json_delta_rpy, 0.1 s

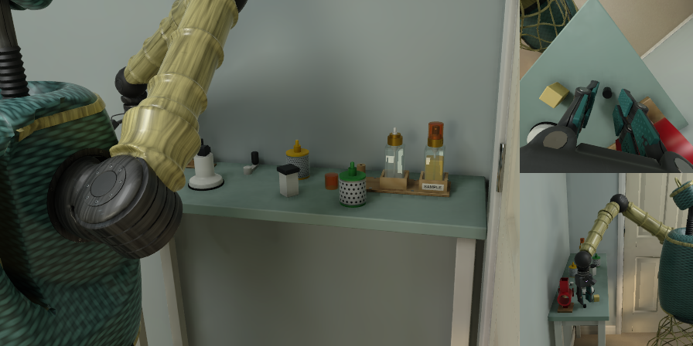R 563 324 53, 0 -2 -100, 66 75 -1, 36. Camera -430 -871 544, 74 58 -34, 60 -80 -7

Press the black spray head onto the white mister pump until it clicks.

{"arm": {"position": {"x": 0.1, "y": -0.2, "z": -1.2}, "rotation": {"roll": 0.1, "pitch": 0.1, "yaw": 0.5}}}
